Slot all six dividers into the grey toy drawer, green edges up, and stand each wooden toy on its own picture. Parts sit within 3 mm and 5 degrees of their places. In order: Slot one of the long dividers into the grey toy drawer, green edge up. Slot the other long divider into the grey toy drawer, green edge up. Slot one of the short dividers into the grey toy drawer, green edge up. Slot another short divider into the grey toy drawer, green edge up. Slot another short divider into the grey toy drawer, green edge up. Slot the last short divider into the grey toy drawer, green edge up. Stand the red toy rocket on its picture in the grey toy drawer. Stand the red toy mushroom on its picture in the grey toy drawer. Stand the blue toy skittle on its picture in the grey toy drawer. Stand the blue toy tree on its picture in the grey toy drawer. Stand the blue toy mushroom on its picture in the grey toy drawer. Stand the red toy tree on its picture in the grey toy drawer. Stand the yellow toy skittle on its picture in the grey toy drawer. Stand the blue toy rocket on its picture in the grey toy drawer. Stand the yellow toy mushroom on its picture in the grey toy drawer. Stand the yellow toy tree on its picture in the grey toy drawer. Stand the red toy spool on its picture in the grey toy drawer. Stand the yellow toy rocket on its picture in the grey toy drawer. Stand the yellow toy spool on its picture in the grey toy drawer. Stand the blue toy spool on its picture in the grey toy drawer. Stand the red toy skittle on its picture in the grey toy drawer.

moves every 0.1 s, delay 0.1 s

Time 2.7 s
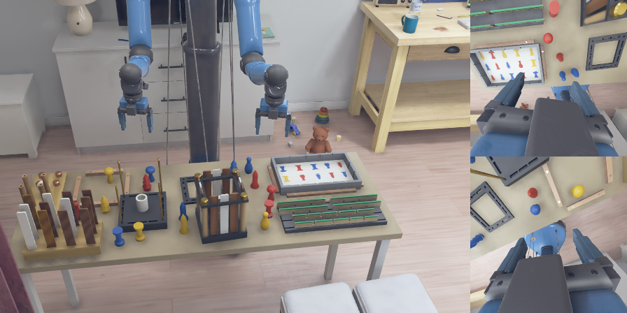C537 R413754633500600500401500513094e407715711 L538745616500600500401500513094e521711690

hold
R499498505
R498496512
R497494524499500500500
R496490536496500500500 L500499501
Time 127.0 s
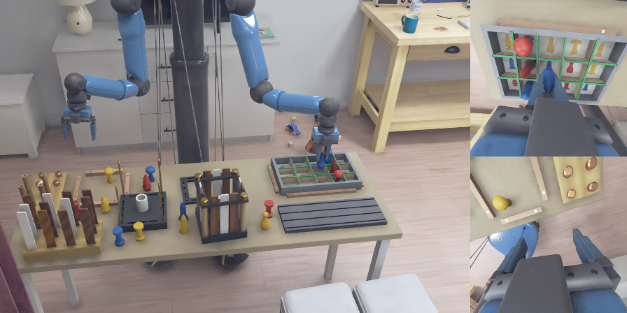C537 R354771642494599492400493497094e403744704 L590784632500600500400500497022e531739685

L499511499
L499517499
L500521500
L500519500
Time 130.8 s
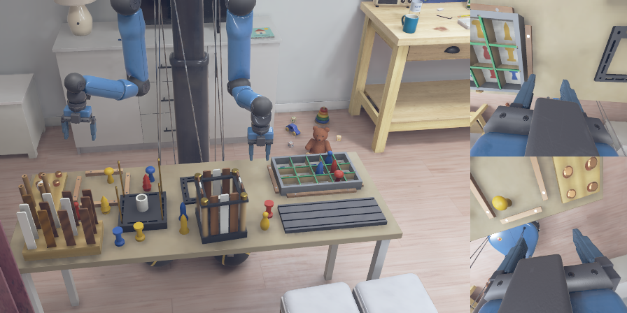C537 R354771642494599492400493497094e403744704 L526783629501600500400501497052e508744705

L446503497
L446504498
L446504498
L446503497
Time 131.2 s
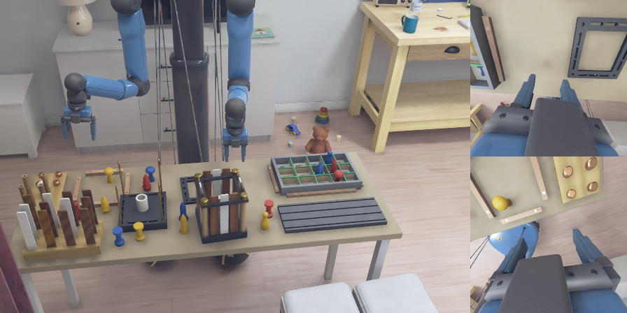C537 R354771642494599492400493497094e403744704 L502784628501600500400501497052e508744706

L446503497
L446503497
L445503497
L445503497
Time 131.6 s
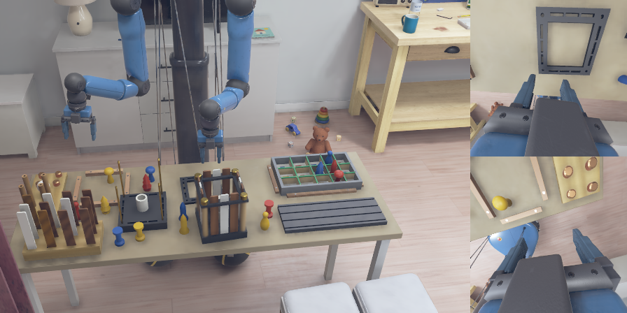C537 R354771642494599492400493497094e403744704 L479786627501600500400501497052e506744700

L445503497
L446503497
L446503498
L445502498
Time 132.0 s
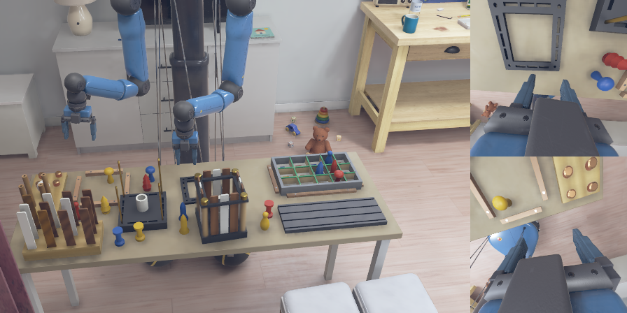C537 R354771642494599492400493497094e403744704 L452787626501600500400501497052e496742689

L446502497
L451502497
L457502498
L469501499
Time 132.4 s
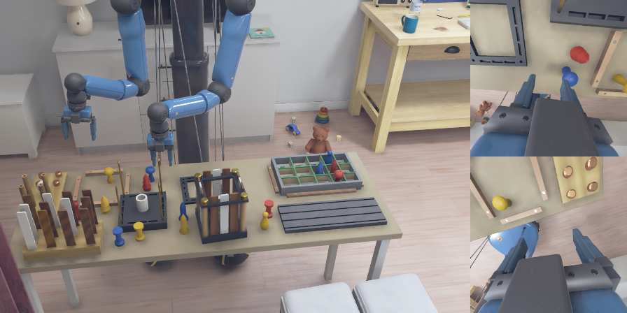C537 R353771642494599492400493497094e403744704 L433788625501600500400501497052e487739683

L480500499
L489500499
L495500500
hold
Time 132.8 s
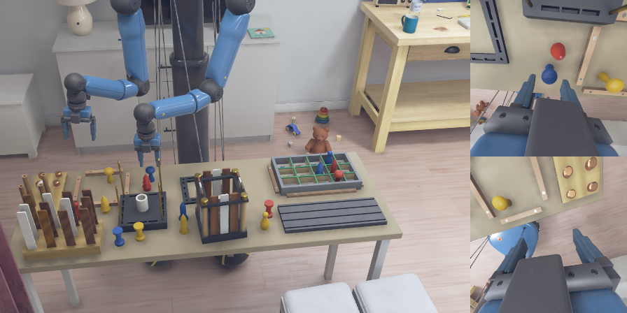C537 R353771642494599492400493497094e403744704 L422789624500600500400500497052e480736679

hold
L500506500
L499514500
L499519500
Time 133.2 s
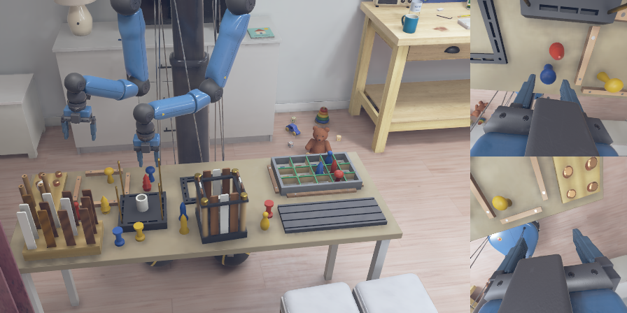C537 R354771642494599492400493497094e403744704 L422791624500600500400500497052e480736679

L499520500
L500515500
L500508500
hold
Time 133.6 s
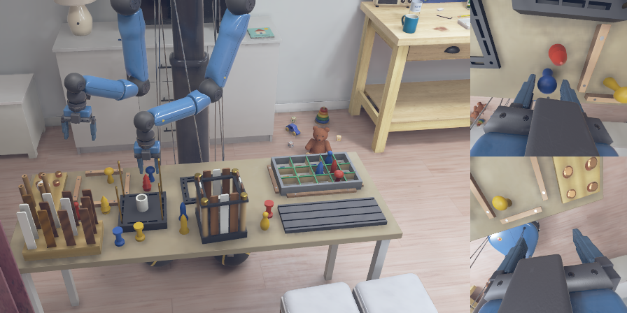C537 R354771642494599492400493497094e403744704 L422798624500600500400500497052e480736679

hold
hold
L500500500500500500460
L500500500500500500460
L500500500500500500460
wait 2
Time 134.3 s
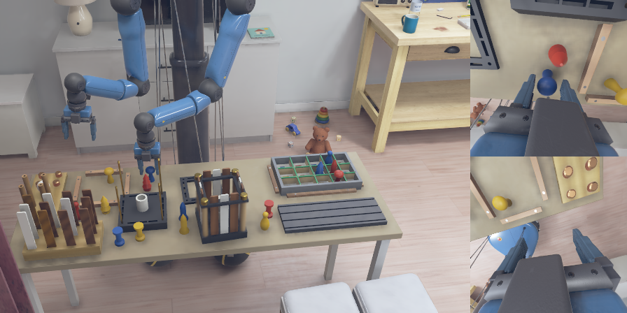C537 R354771642494599492400493497094e403744704 L422799624500600500400500497052e480736679

L500499500500500500461
hold
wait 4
L500499500
L500494500
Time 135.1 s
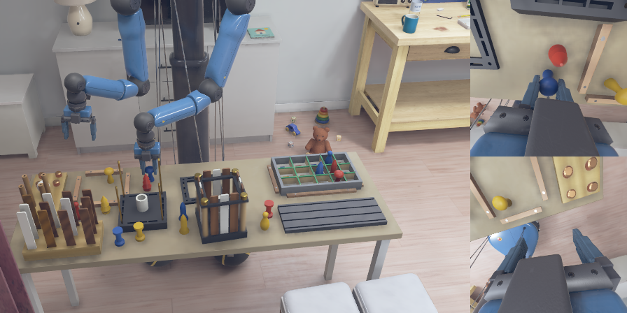C537 R354771642494599492400493497094e403744704 L422799624500600500400500497035e480736679

L500487500
L502475501
L505461501
L514459502
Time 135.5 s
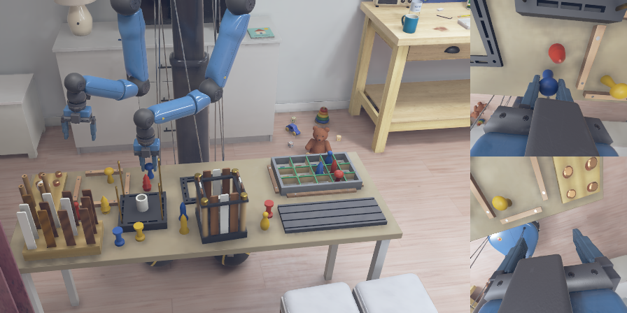C537 R353771642494599492400493497094e403744704 L422790624500600500400500497035e481736679

L528469504
L541483506
L550495506
L555502507
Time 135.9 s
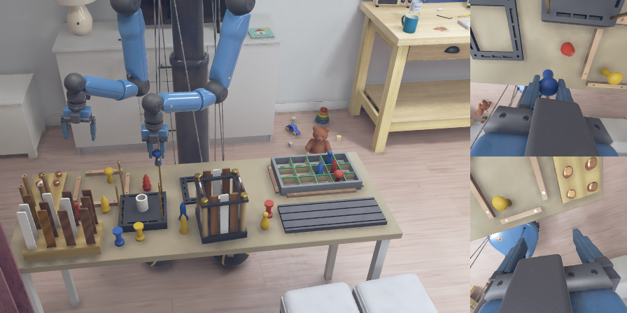C537 R353771642494599492400493497094e403744704 L436778626499600499400499497035e490740685

L556504508
L556504508
L556503508
L556503508
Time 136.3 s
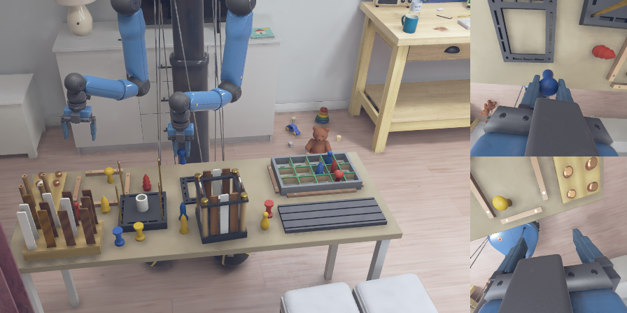C537 R354771642494599492400493497094e403744704 L460780630499600500400499497035e503744696

L555504508
L556504507
L556504507
L556504508
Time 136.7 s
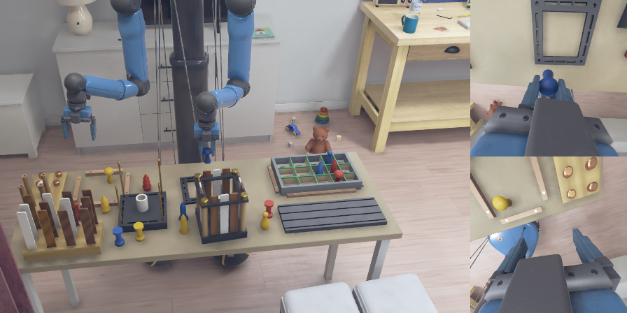C537 R354771642494599492400493497094e403744704 L484781633499600500400499497035e509744708

L555504508
L555503507
L556503507
L556504507
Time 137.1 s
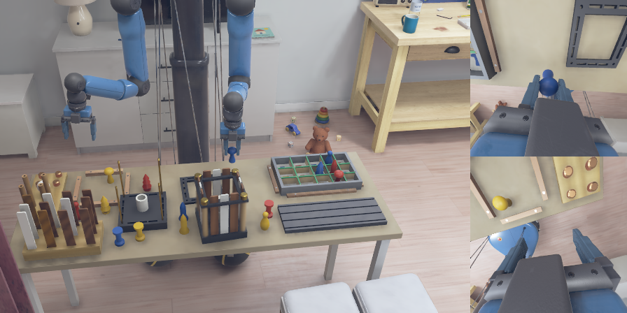C537 R354771642494599492400493497094e403744704 L508782637499600500400499497035e508744715

L556504507
L556504507
L556504507
L554503507
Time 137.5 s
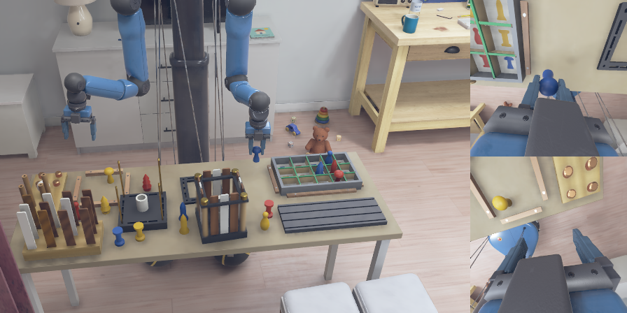C537 R354771642494599492400493497094e403744704 L529784640499600500400499497035e505744714

L550503506
L541503505
L528502504
L517501502
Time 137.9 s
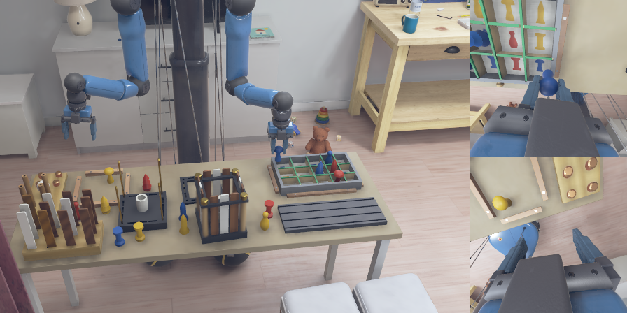C537 R354771642494599492400493497094e403744704 L550785643499600500400499497035e507744707

L509500501
hold
L501500500
hold
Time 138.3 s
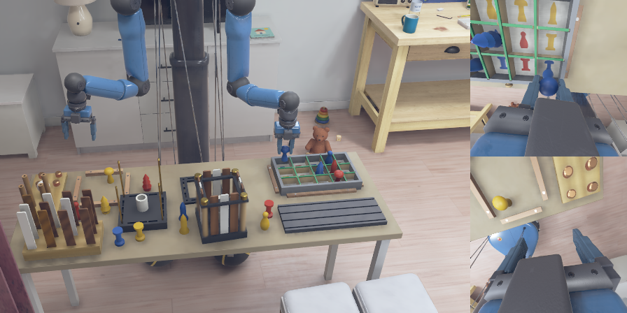C537 R354771642494599492400493497094e403744704 L555785644500600500400500497035e508744706

hold
hold
L499505500
L498511500
L498517500
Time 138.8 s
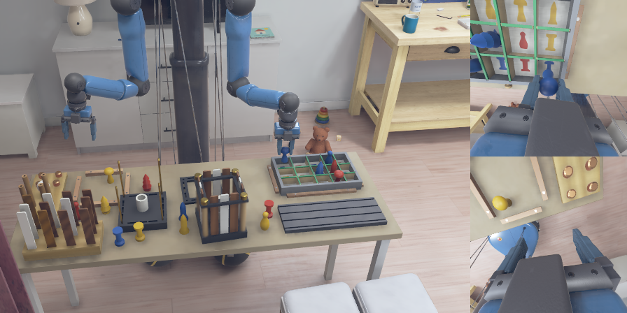C537 R354771642494599492400493497094e403744704 L555787644500600500400500497035e508744706

L499521500
L500520500
L500516500
L500510500
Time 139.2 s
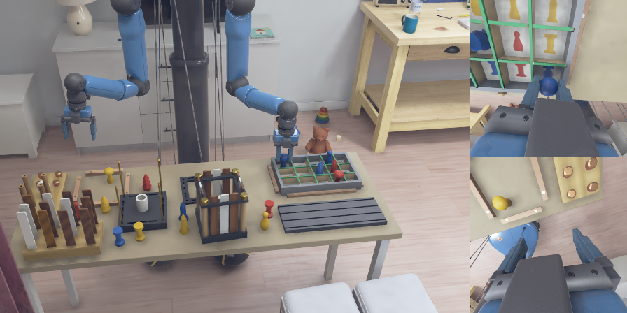C537 R354771642494599492400493497094e403744704 L555796643500600500400500497035e507744707

L500504501
L500502500
hold
hold
L500500500
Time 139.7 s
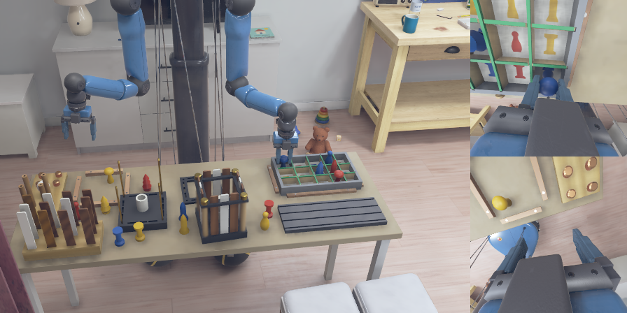C537 R353771642494599492400493497094e403744704 L555797643500600500400500497035e507744707

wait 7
L500500500500500500513
hold
hold
hold
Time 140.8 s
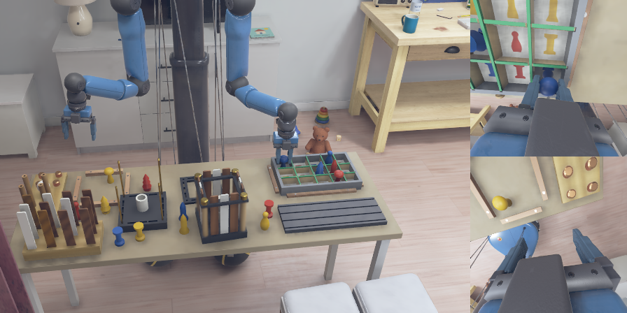C537 R354771642494599492400493497094e403744704 L555797643500600500400500497035e507744707

hold
hold
hold
hold
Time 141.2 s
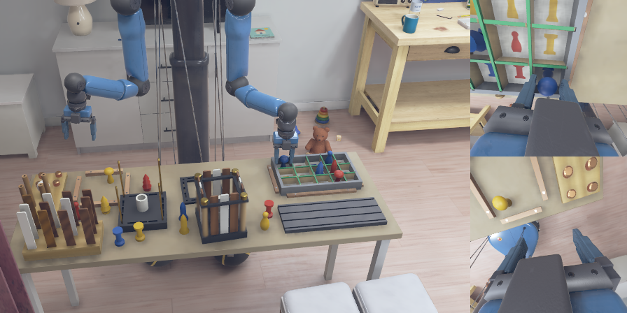C537 R354771642494599492400493497094e403744704 L555797643500600500400500497048e507744707

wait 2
L500498500
L500491500
L498483500
L491475498
L481472496
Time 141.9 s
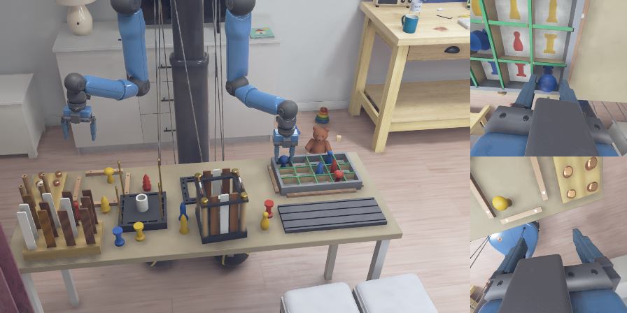C537 R354771642494599492400493497094e403744704 L554792643500600500400500497048e507744707

L467480493
L454491490
L448497488
L447500488
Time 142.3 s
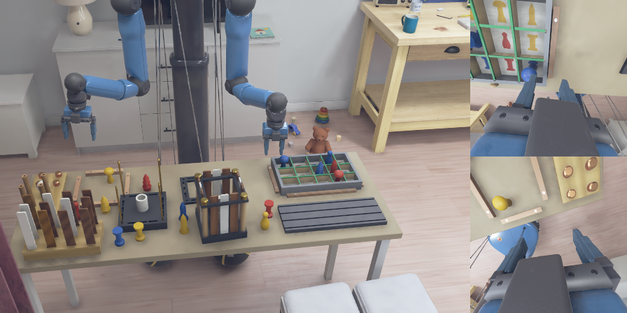C537 R354771642494599492400493497094e403744704 L541784640501600500400501497048e506744710

L447501487
L446501487
L446501487
L446502488
